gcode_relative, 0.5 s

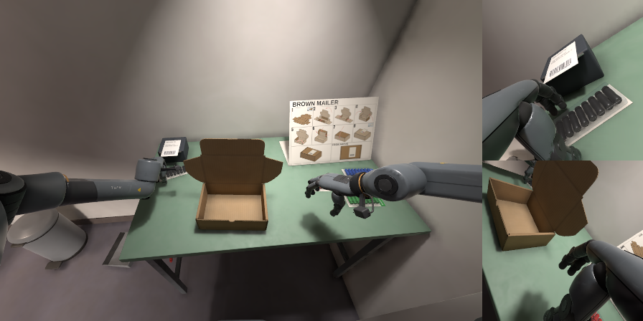R 448 -256 155, 0 -1 -100, 82 57 -1, 68, tips 17 5 123, 27 89 125, 6 89 124, -16 89 121. L 688 344 23, 15 7 -99, -91 -38 -17, 65, tips 17 -6 123, 27 -88 125, 6 -87 124, -16 -87 121. Base. Head -1 45. Camera 131 -1 655, 71 -1 -70, -1 -100 0

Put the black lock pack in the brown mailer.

T2 G91 G1 X2.6 Y1.0 Z-5.6 A-2.6 B6.3 C-0.2 S65.3
